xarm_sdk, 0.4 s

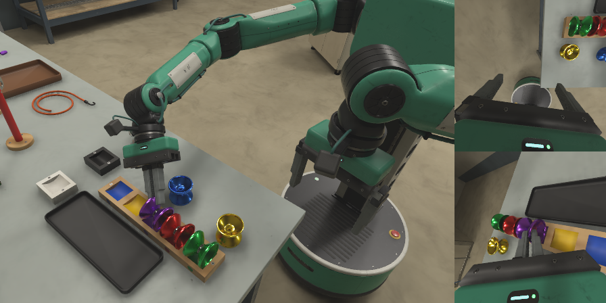R 846 -126 67, 35 69 -64, 58 -69 -43, 7. L 689 141 199, 0 0 -100, 0 -100 0, 110. Camera 1040 260 569, -54 -54 -65, -75 66 7
right.set_servo_cartesian([845.6, -125.6, 66.6, -146.0, -39.9, 16.7])
right.set_gripper_position(51)
left.set_servo_cartesian([689.4, 140.7, 199.4, -180.0, 0.1, 0.0])
left.set_gripper_position(850)

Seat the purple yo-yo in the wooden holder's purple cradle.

right.set_servo_cartesian([846.8, -131.8, 55.9, -137.1, -40.4, 11.0])
right.set_gripper_position(0)
left.set_servo_cartesian([689.4, 140.4, 199.4, -180.0, 0.1, 0.0])
